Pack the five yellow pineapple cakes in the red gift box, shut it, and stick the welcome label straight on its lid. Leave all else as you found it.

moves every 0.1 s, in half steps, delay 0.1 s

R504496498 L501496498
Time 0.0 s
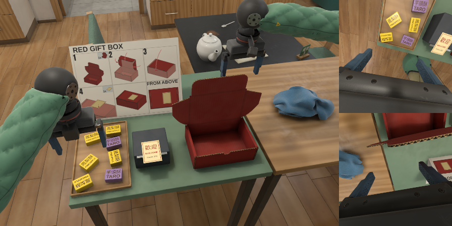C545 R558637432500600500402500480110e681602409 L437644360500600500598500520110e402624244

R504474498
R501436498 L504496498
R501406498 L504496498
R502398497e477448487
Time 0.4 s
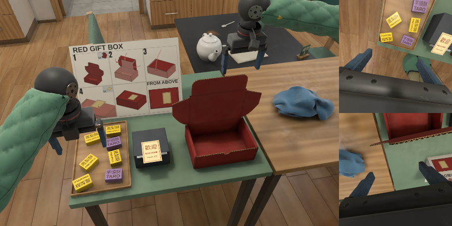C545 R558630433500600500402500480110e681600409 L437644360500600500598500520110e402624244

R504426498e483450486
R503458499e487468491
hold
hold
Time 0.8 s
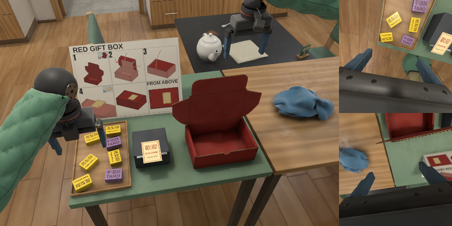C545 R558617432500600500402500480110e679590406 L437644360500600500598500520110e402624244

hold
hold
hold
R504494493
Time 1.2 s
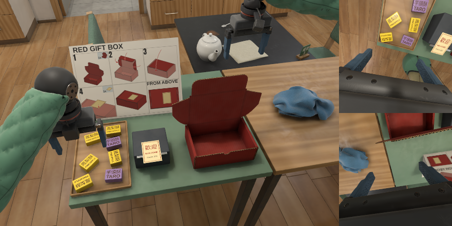C545 R558617432500600500402500480110e679590405 L437644360500600500598500520110e402624244

hold
hold
hold
B499501500
B494506500
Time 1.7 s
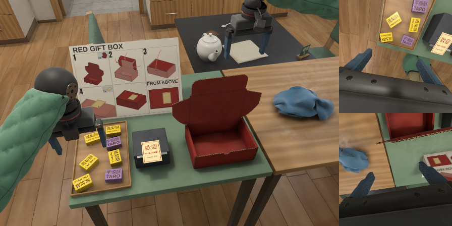C545 R559617432500600500402500480110e679590405 L437644360500600500598500520110e402624244

B486514500
B477523500
B470531500
B463539500
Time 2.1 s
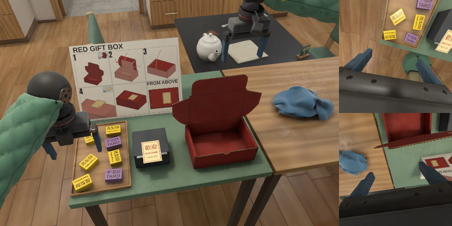C545 R553617424500600500402500480110e672589395 L431644352500600500598500520110e395625233

B457544500
B453548500
B452549500
B453548500
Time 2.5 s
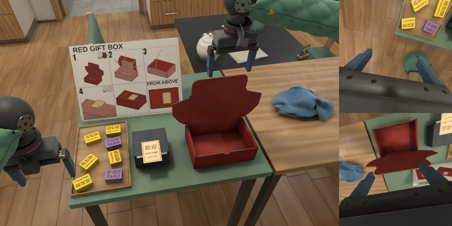C545 R541617406500600500402500480110e661589379 L419644334500600500598500520110e384625217

B454547501
B459542501
B466535501
B473528500
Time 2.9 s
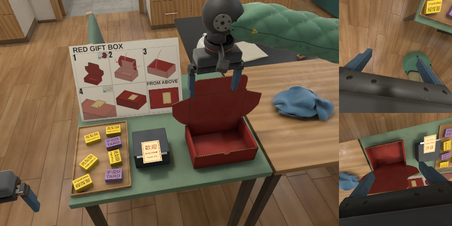C545 R526617384500600500402500480110e647590358 L404644312500600500598500520110e370624196

B481519500
B491509500
R504498501
hold
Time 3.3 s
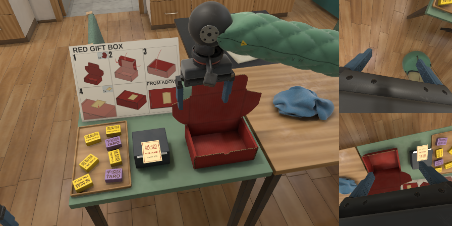C545 R520617374500600500402500480110e641590348 L398644302500600500598500520110e363623187

hold
hold
hold
hold
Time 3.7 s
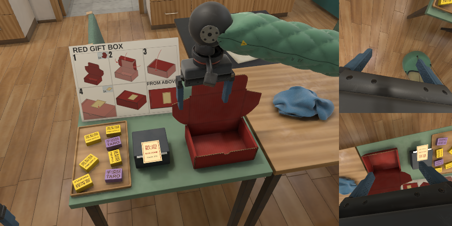C545 R519617374500600500402500480110e640590348 L398644302500600500598500521110e363624186

hold
hold
hold
hold
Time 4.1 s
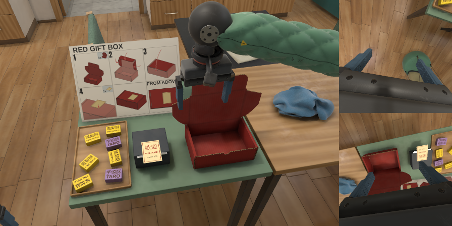C545 R520617375500600500402500480110e640590348 L398644303500600500598500520110e363624186

R517498507495514504460 L513504516502498501460
R534498518490530508460 L527514539504498501460e500470536
R555500534486538510460 L545522563506498502460
R563502542486538510460 L552530577506498502500
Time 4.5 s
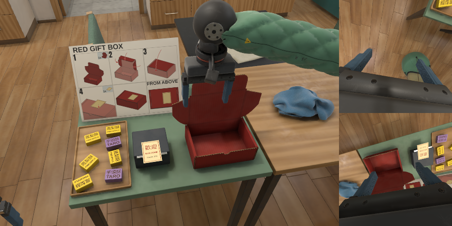C545 R524617377497600496400496493074e647592348 L401646308500600502598500521110e364619192

R567502544486538510465 L555532584508496503500
R567500544487538508500 L555532584508496503500e515430582
R567498544487538508500e546522492 L555532584507496500500
R567500544486536510500e547522490 L555530584507498500460
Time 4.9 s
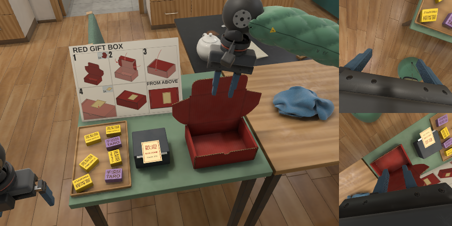C545 R535618386489599489402491518034e656596347 L411653323498600505597501524102e365609203

R570500546486538510500 L556534585509498501475
R570502546486538510500 L556532585508496503500
R569500548487538508500 L557532588506496502500
R567500547487538508500 L557532588507496500500
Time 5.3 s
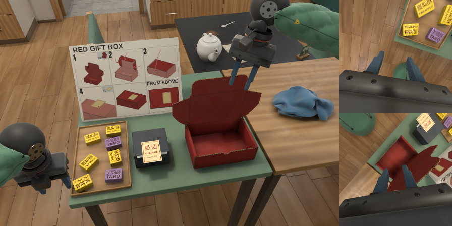C545 R549619395479596484411488544034e667600344 L422660341497600509597501526055e370598221

R567500547487538508500e537520488 L556532585509498501500
R568500545488536511500e534520489 L553530583508498503500e532500605
R567496547488536511500e530520491 L555530584508496503500
R569500548487538508500e527522492 L555534584507496500500
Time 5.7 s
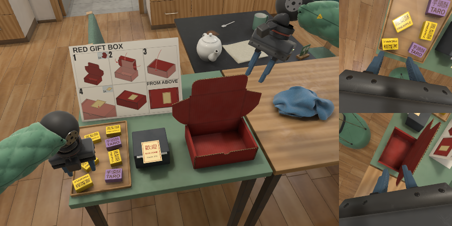C545 R564619407466592482429487569034e678604339 L434668361495599513596501528055e378594245

R568500550487538508500e524520492 L555532587509496501500
R567500547486538510500e524520492 L554530586
R556500539486538510500 L546522571508498503500
R537498527487536508500 L532516550508498503500
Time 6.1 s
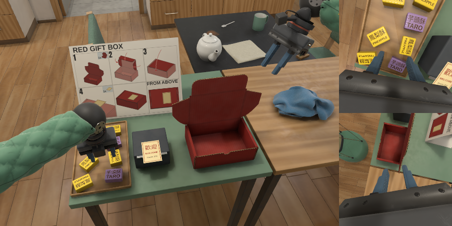C545 R578620417455588483451492587034e686607336 L445676378494598517595500530055e387593263

R518496512494522506500 L515506524
L504500505503498499500
hold
R498496496500500500500
